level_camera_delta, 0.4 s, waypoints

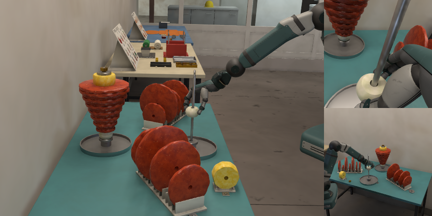R 136 488 1465, -33 89 -31, -71 -1 70, 49, tips 15 14 124, 21 79 125, 4 78 125. Base. Camera 665, 1 31 95, 100 -2 0

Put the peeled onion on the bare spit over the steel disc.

R500595500500500500485t502516498i499490499m500494499 B500500500
